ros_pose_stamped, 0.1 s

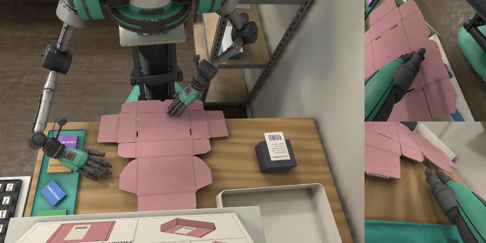R 528 -297 756, 16 30 -94, 47 82 34, 30, tips 56 104 74, 27 143 96, 5 153 102, -18 145 97, -39 121 88. L 318 138 794, 10 30 -95, -14 95 28, 29, tips 55 -104 74, 26 -142 99, 5 -154 101, -17 -145 97, -39 -121 88. Base. Camera 816 -26 1696, -42 11 -90, 15 99 5
right_pose: {position: {x: 0.5276, y: -0.2967, z: 0.7562}, orientation: {x: 0.252, y: 0.952, z: 0.168, w: 0.038}}
right_gripper: {position: 0.0298}
right_thumb: {thumb_x: 0.0556, thumb_y: 0.1036, thumb_z: 0.0743}
right_index: {index_x: 0.0267, index_y: 0.1435, index_z: 0.0964}
right_middle: {middle_x: 0.0048, middle_y: 0.1534, middle_z: 0.1018}
right_ring: {ring_x: -0.0177, ring_y: 0.1447, ring_z: 0.0970}
right_little: {little_x: -0.0393, little_y: 0.1209, little_z: 0.0879}
left_pose: {position: {x: 0.3182, y: 0.1377, z: 0.7937}, orientation: {x: -0.060, y: 0.986, z: 0.146, w: 0.058}}
left_gripper: {position: 0.0293}
left_thumb: {thumb_x: 0.0554, thumb_y: -0.1038, thumb_z: 0.0741}
left_index: {index_x: 0.0265, index_y: -0.1420, index_z: 0.0990}
left_middle: {middle_x: 0.0046, middle_y: -0.1542, middle_z: 0.1010}
left_ring: {ring_x: -0.0173, ring_y: -0.1451, ring_z: 0.0971}
left_little: {little_x: -0.0393, little_y: -0.1211, little_z: 0.0877}
base: {forward: 0.0000, left: 0.0000, turn_left: 0.000}

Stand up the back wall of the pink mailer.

right_pose: {position: {x: 0.5378, y: -0.2951, z: 0.7531}, orientation: {x: 0.251, y: 0.950, z: 0.178, w: 0.047}}
right_gripper: {position: 0.0293}
right_thumb: {thumb_x: 0.0561, thumb_y: 0.1036, thumb_z: 0.0743}
right_index: {index_x: 0.0268, index_y: 0.1440, index_z: 0.0962}
right_middle: {middle_x: 0.0048, middle_y: 0.1529, middle_z: 0.1019}
right_ring: {ring_x: -0.0178, ring_y: 0.1453, ring_z: 0.0964}
right_little: {little_x: -0.0402, little_y: 0.1229, little_z: 0.0851}
left_pose: {position: {x: 0.3185, y: 0.1388, z: 0.7873}, orientation: {x: -0.062, y: 0.985, z: 0.148, w: 0.057}}
left_gripper: {position: 0.0291}
left_thumb: {thumb_x: 0.0558, thumb_y: -0.1036, thumb_z: 0.0741}
left_index: {index_x: 0.0273, index_y: -0.1447, index_z: 0.0953}
left_middle: {middle_x: 0.0046, middle_y: -0.1527, middle_z: 0.1026}
left_ring: {ring_x: -0.0173, ring_y: -0.1450, ring_z: 0.0972}
left_little: {little_x: -0.0403, little_y: -0.1229, little_z: 0.0850}
